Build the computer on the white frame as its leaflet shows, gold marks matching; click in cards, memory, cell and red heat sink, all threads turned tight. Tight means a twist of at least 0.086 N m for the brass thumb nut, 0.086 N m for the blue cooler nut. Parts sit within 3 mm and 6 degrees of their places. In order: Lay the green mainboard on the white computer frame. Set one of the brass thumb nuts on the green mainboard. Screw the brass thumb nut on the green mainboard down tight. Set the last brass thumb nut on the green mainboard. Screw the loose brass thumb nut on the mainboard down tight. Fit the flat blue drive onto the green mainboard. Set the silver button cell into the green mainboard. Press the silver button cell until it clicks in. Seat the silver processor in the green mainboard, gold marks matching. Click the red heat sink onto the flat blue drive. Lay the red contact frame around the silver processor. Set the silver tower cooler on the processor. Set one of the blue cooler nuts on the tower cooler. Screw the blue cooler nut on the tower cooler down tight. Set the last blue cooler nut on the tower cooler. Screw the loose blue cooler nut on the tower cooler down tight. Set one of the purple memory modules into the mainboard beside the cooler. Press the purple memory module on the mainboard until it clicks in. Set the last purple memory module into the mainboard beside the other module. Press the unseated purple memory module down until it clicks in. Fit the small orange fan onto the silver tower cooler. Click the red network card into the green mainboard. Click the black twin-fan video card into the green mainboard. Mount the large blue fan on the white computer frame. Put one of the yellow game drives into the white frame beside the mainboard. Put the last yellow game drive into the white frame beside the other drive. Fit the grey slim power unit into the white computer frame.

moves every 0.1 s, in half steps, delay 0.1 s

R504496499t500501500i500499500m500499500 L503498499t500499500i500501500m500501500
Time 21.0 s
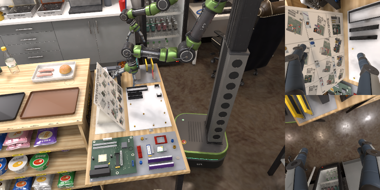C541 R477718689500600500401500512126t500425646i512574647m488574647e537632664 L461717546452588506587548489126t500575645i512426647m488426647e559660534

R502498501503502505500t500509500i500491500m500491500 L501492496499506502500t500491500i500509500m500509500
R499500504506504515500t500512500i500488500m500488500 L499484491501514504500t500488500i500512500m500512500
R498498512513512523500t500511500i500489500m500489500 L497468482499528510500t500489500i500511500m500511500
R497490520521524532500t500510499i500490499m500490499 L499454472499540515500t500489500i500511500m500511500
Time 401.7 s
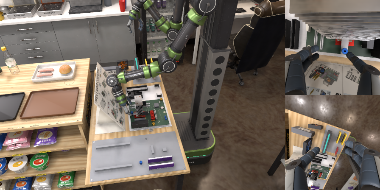C541 R480678655500600500586500551065t500458645i512540646m488540646e555681642 L469750511534592520512517402069t500543646i512457647m488458647e531671526

L541498525t500502500
L511498535t500503500
L483498532
L469500523
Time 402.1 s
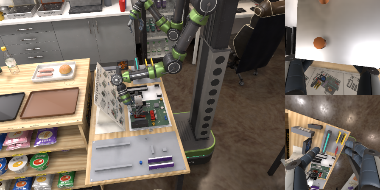C541 R482677655500600500586500551065t500458645i512540646m488540646e555681642 L475750515533592520511517402070t500544646i512457647m488458647e538674527

L460500508
L456500491t500494500
L471498470t500489500
L498498458t500485501
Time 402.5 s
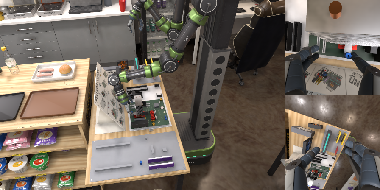C541 R481677654500600500586500551065t500458645i512540646m488540646e555681642 L470750514534592520513516402079t500553645i512457647m488458647e532672527

L535498474t500487500
L553498502t500495500
L541496525t500502500
L511498535t500503500
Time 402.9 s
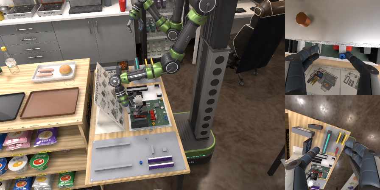C541 R481678655500600500586500551065t500458645i512540646m488540646e555681642 L474750512534592520511517402066t500541645i512457647m488458647e536673526

L483498532
L467500522t500502500
L460500508
L456500491t500495500
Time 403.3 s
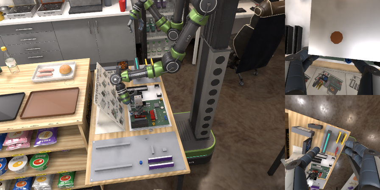C541 R481677655500600500586500551065t500458645i512540646m488540646e555681642 L474750516534592520513516402076t500551645i512457647m488458647e536673528

L471498470t500489501
L498498458t500485501
L535498474t500487500
L553498502t500495500
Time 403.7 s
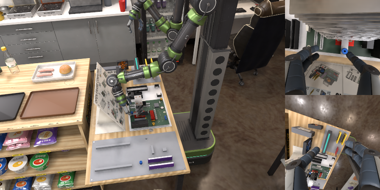C541 R480678655500600500586500551065t500458645i512540646m488540646e555681642 L469750511534592520512517402069t500543646i512457647m488458647e531671526

L539498524t500502500
L509498534t500503500
L483498532
L469500523
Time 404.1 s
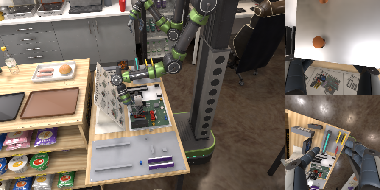C541 R482677655500600500586500551065t500458645i512540646m488540646e555681642 L475750515533592520511517402070t500544646i512457647m488458647e538674527

L460500508t500498500
L456500491t500494500
L471498470t500489500
L496498457t500485500
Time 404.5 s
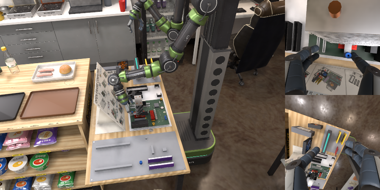C541 R481677654500600500586500551065t500458645i512540646m488540646e555681642 L470750514534592520513516402079t500553645i512457647m488458647e532672527

L512498462t500488500
Lt500496500
L509496489t500502501
Lt500504500
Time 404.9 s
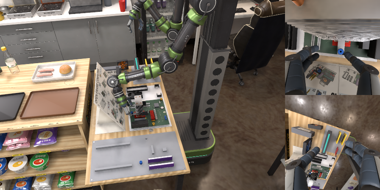C541 R481678655500600500586500551065t500458645i512540646m488540646e555681642 L470750510533592520511517402066t500540645i512457647m488458647e532672525

hold
Lt500502500
hold
hold
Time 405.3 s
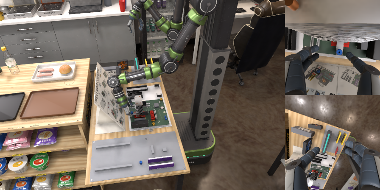C541 R481678655500600500586500551065t500458645i512540646m488540646e555681642 L470750509534592520511517402070t500544645i512457647m488458647e533672525

hold
hold
hold
hold
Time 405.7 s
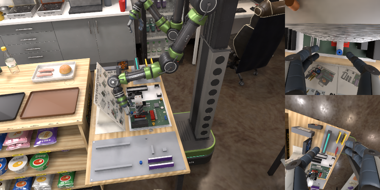C541 R481677655500600500586500551065t500458645i512540646m488540646e555681642 L471750509533592520511517402070t500544646i512457647m488458647e533672525

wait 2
L526498511
L544498525
L534500535
L507498537
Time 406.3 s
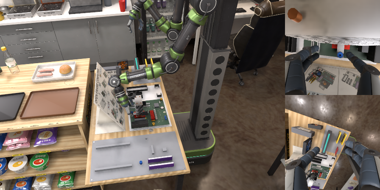C541 R481678655500600500586500551065t500458645i512540646m488540646e555681642 L473750511534592520511517402070t500544646i512457647m488458647e536673526

L483498532
L471500524
L463500507t500497500
L458498492t500493500
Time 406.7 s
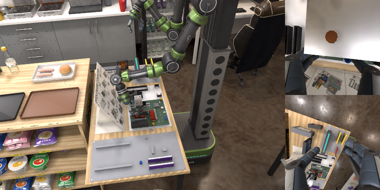C541 R481677655500600500586500551065t500458645i512540646m488540646e555681642 L474750516534592520512516402076t500550645i512457647m488458647e536673528

L474498470t500488500
L500498458t500485500
L535498474t500487500
L553498502t500496500
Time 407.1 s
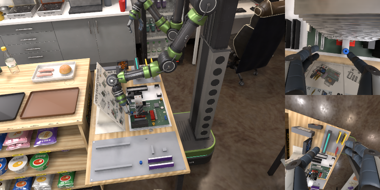C541 R480678655500600500586500551065t500458645i512540646m488540646e555681642 L469750512534592520512517402070t500544645i512457647m488458647e531671526

L541498525t500502500
L511498535t500504500
L483498532
L469500523
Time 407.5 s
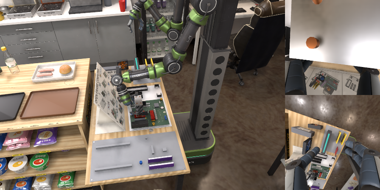C541 R481677655500600500586500551065t500458645i512540646m488540646e555681642 L475750514533592520511517402068t500542645i512457647m488458647e538674527

L461500506
L456498491t500495501
L471498470t500490501
L498498458t500486501
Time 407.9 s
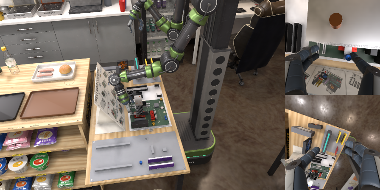C541 R481677654500600500586500551065t500458645i512540646m488540646e555681642 L471750515534592520513516402080t500554645i512457647m488458647e532672527

L535498474t500488500
L554496500t500496500
L541496525t500502500
L509498534
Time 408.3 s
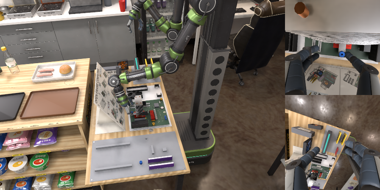C541 R480678655500600500586500551065t500458645i512540646m488540646e555681642 L473750511534592520511517402067t500541646i512457647m488458647e536673526

L483500532
L469500523
L461500506t500499500
L456500491t500495500
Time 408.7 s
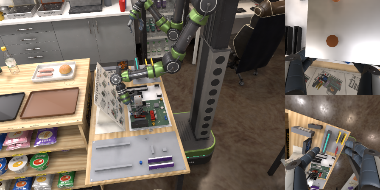C541 R481677655500600500586500551065t500458645i512540646m488540646e555681642 L474750516534592520512516402074t500548645i512457647m488458647e536673528

L471498470t500490500
L499498460t500486500
L535498474t500488500
L554498500t500496500
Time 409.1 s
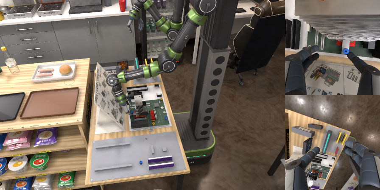C541 R480678655500600500586500551065t500458645i512540646m488540646e555681642 L469750512534592520512517402071t500545645i512457647m488458647e531671526

L539498524t500502500
L509498534t500503500
L483498532
L469500523
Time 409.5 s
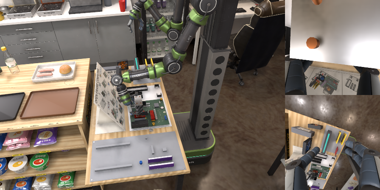C541 R481677655500600500586500551065t500458645i512540646m488540646e555681642 L475750514533592520511517402068t500542645i512457647m488458647e538674527

L460500508
L456500491
L471498470t500489501
L496498457t500486501
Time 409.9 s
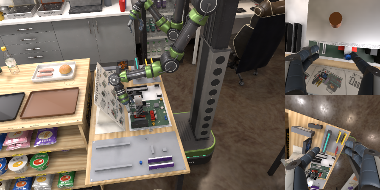C541 R481677654500600500586500551065t500458645i512540646m488540646e555681642 L471750515534592520513516402080t500554645i512457647m488458647e532672527

L513498461t500488500
Lt500496500
Lt500502500
Lt500504500
